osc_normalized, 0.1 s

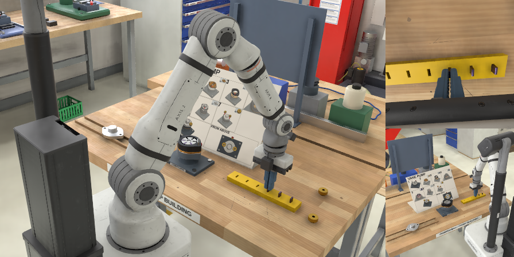R 495 -101 889, 0 0 -100, 10 -99 0, 3. Base. Camera -474 -720 1675, 63 62 -47, 72 -70 3

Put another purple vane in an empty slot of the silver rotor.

[-0.004, 0.015, 0.058, 0.000, 0.000, -0.014, 1.00, 0.000, 0.000, 0.000]
